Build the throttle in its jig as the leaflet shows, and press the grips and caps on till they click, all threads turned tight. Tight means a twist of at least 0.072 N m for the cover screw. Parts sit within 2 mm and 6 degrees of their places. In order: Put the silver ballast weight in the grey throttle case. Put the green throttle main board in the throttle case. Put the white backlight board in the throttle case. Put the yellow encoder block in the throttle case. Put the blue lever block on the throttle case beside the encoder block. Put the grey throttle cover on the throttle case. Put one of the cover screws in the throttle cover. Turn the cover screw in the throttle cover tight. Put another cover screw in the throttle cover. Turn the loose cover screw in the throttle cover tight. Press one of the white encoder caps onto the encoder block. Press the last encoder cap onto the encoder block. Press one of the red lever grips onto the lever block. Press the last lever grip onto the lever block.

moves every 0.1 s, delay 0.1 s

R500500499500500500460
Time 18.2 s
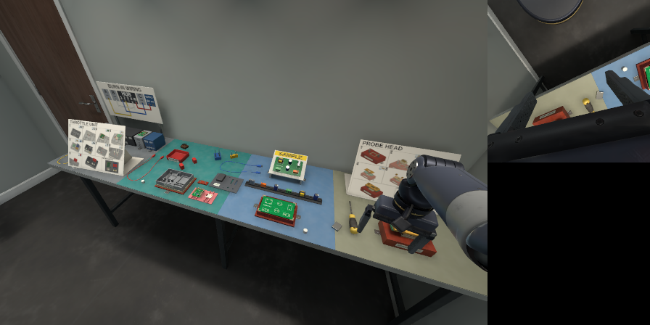C537 R597622324499600500414499551110e560533254 E530537

R501505507500496500460
R503514518500489500460
R506523528500483500460
R507528534500479500500
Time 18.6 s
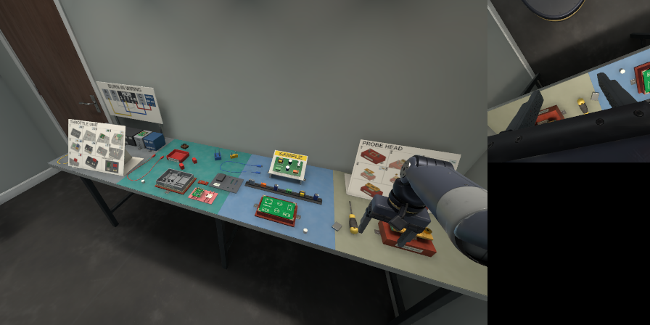C537 R597626329499600500409500541082e562535258 E530537

R506530538501477500500
R506531538501476500500
R507531538500476500500
R507530538500477500500
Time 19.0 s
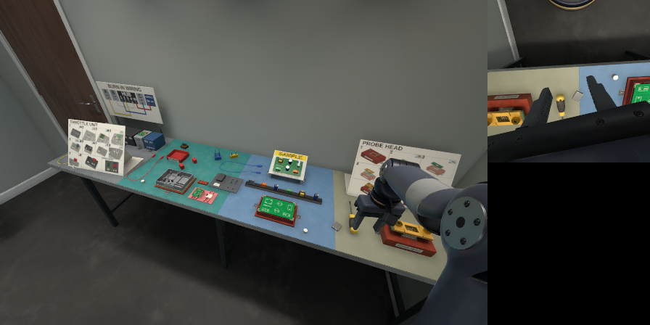C537 R600640346499600500400499506056e568542274 E530537

R506530537501477500500
R506530537501477499500
R507529537501477499500
R507530538501477500500
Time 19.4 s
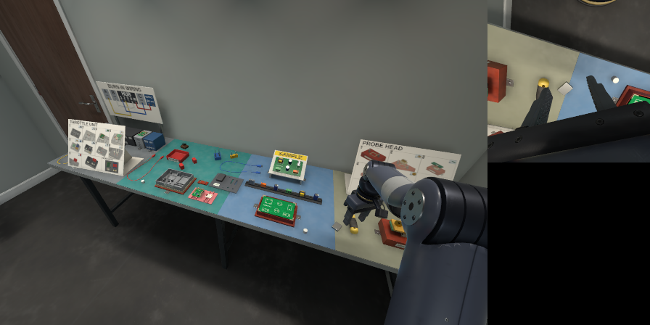C537 R603654363500600499404500471056e573555291 E530537

R507532536501478500500
R506534534501479500500
R505534527501483500500
R503530518501489500500
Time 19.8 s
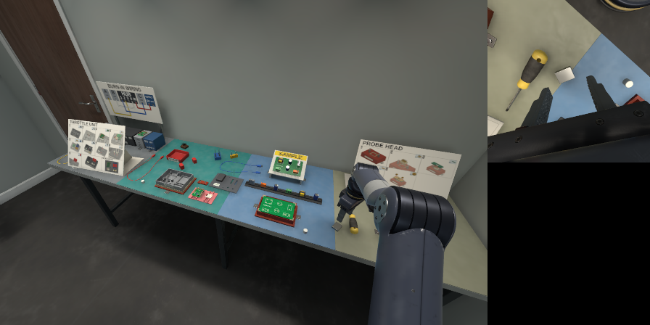C537 R605669378500600500419499442056e577573305 E530537

R502521510501494499500
R501508503
hold
R500499498500500500500
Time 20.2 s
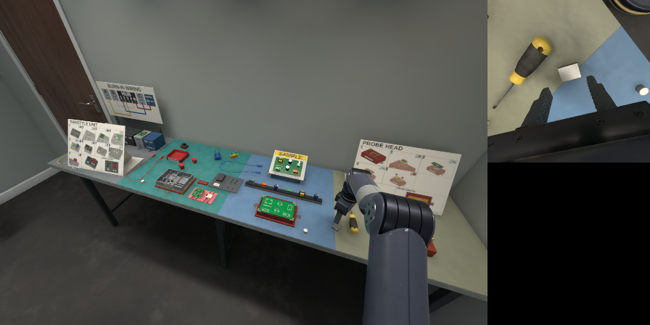C537 R606676382500600500424500435056e579582310 E530537

hold
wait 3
R501498498
hold
hold
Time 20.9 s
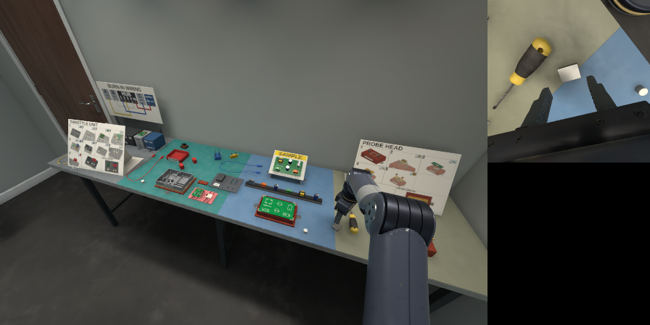C537 R606676382500600500424500435056e579582310 E530537

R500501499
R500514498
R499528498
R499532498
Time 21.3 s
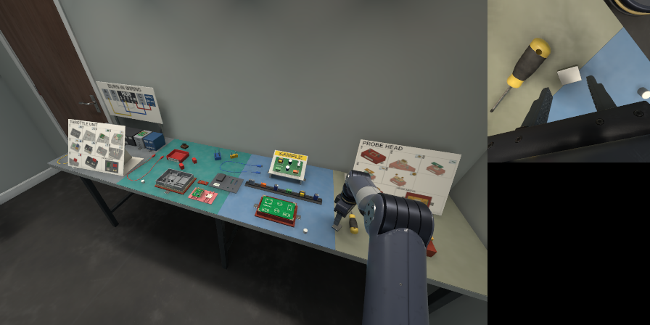C537 R606681382500600500424500435056e579583310 E530537

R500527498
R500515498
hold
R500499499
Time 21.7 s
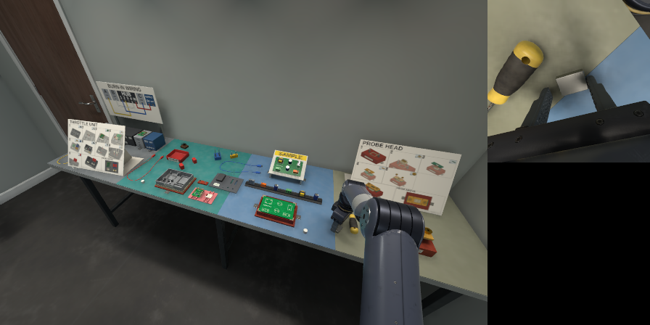C537 R606690381500600500424500435056e580589313 E530537

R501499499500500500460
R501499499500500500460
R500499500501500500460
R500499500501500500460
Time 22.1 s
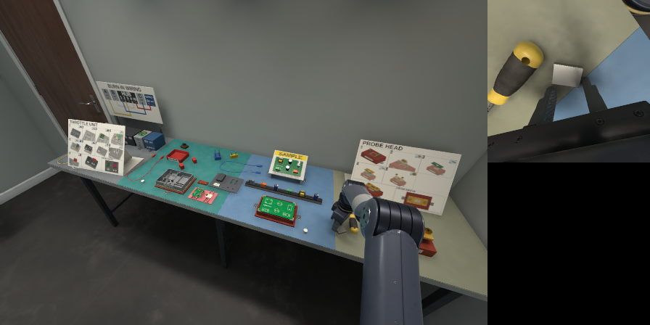C537 R606690381500600500424500435036e580589313 E530537

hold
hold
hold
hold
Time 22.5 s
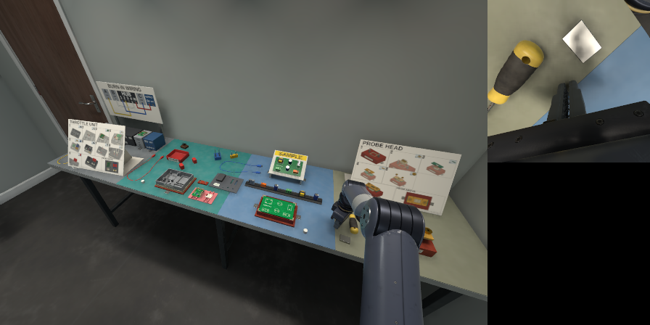C537 R606690381500600500424500435001e580589313 E530537

hold
hold
R500482497500502500540
R501468495500507500540
R502475489500520500540
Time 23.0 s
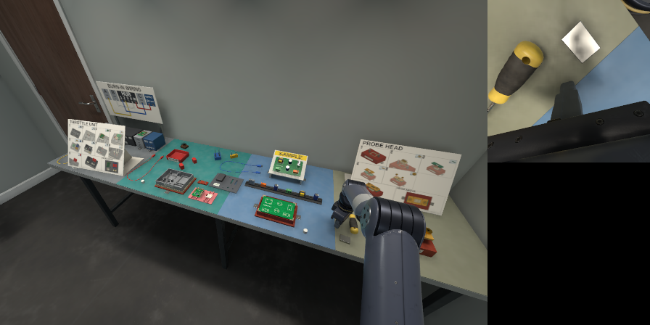C537 R606688381500600500423500436000e579587312 E530537

R502492483500533501540
R503499480500538501539
R503499480500538500500
R503499480500538500500
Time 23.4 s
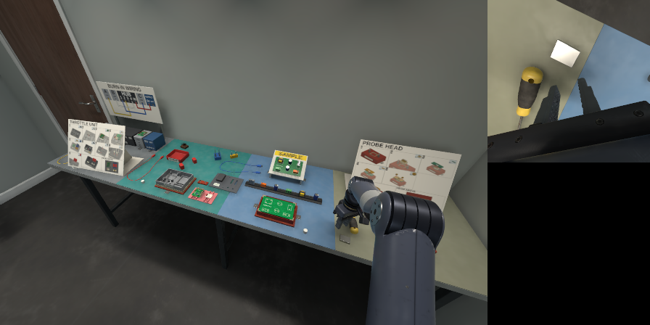C537 R607682375500600500403500474035e580579308 E530537

R502499481500537500500
R502499483500534500500
R502499486500527500500
R502499492500516500500
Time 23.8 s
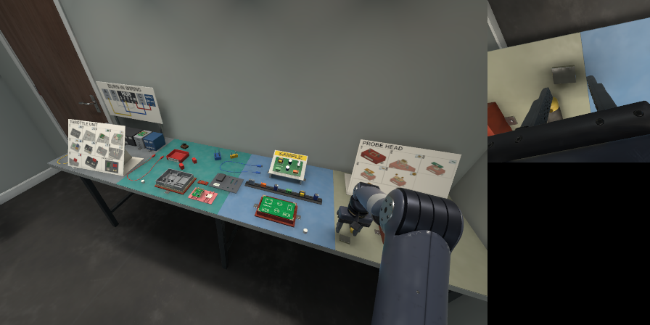C537 R608682367500600500404500529056e580573304 E530537

hold
hold
hold
R500509498500500500500
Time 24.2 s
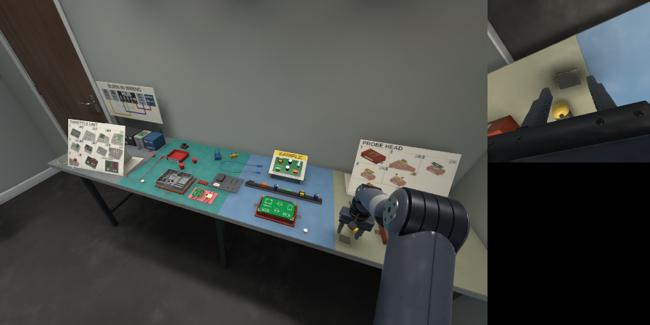C537 R609682366500600500409500542056e581572303 E530537

R500519499500501500500
R501521499
R501515499
R500508499
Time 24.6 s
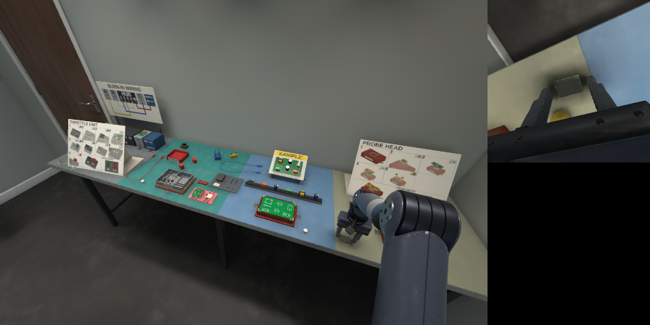C537 R609689365500600499410500543056e582576305 E530537

hold
hold
R500499499500500500460
R500499499500500500460
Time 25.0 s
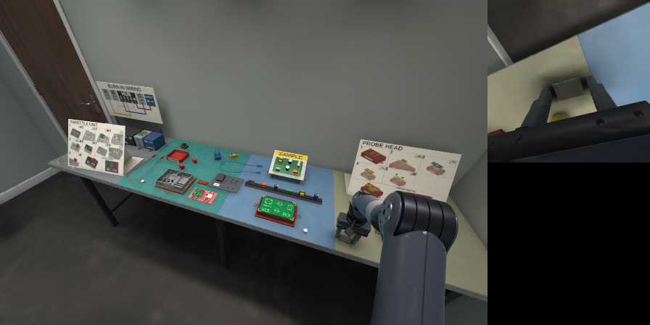C537 R609690365500600500410500543055e582577306 E530537

R500500499500500500460
R500500499501500500460
hold
hold
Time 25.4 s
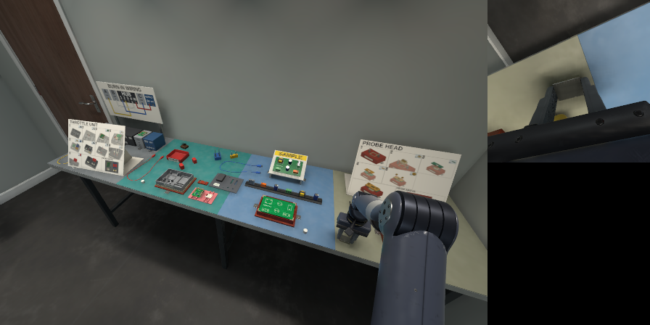C537 R609690365500600500410500543039e582577306 E530537

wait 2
R500488499
R500474499
R500462499
R500457498
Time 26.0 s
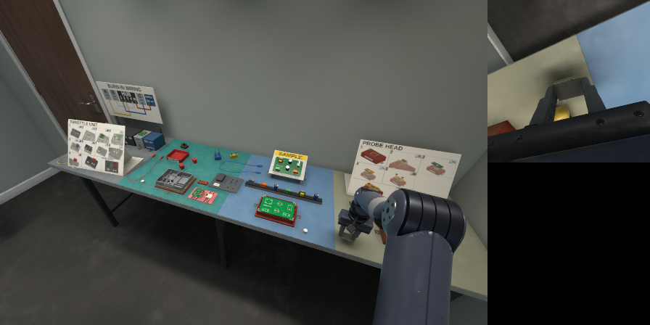C537 R609683365500600501410500543039e581574304 E530537

R500456499
R500457499
R500462499
R500470499
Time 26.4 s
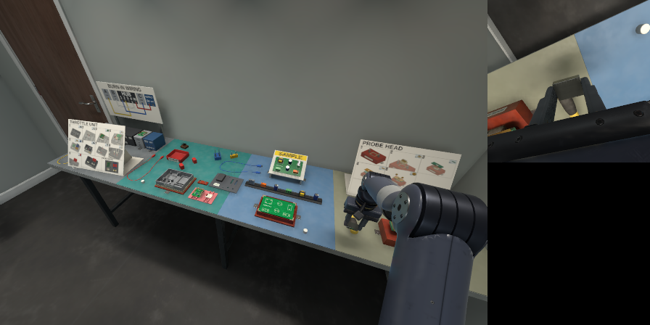C537 R609665365500600501410500543039e579565298 E530537

R500484499
R500495499
hold
hold
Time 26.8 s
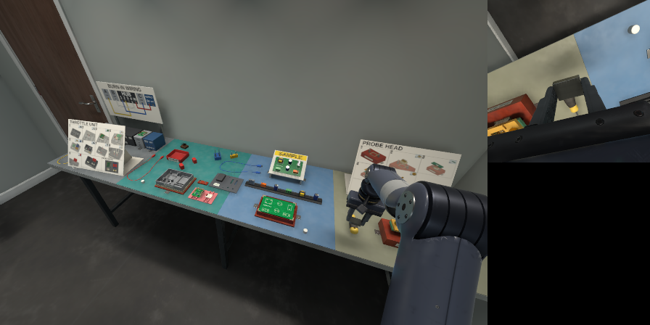C537 R609659365500600500410500543039e578562296 E530537

hold
B501503500
B503508501
B506514503
B509520504
